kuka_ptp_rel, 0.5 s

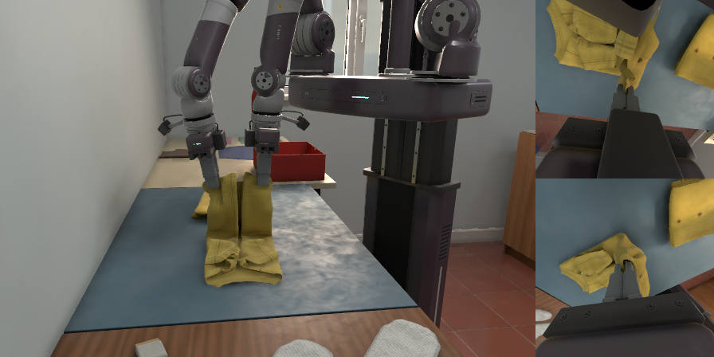R joints -8 21 72 59 -1 41 -128, 380 -147 156, -22 -3 -98, -68 -72 18, 5. L joints -52 35 37 95 0 9 23, 279 -94 157, 3 -4 -100, -48 -87 2, 5. Torso joints 849. Base. Camera 832 660 403, -58 -77 -25, -80 60 1

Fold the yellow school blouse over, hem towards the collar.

R: PTP_REL {A1 -6.72, A2 10.66, A3 -8.12, A4 -4.34, A5 -0.06, A6 0.78, A7 5.14}
R: GRIP(4.1)
L: PTP_REL {A1 8.74, A2 1.37, A3 0.81, A4 5.27, A5 -6.58, A6 -10.85, A7 -2.11}
L: GRIP(0.0)
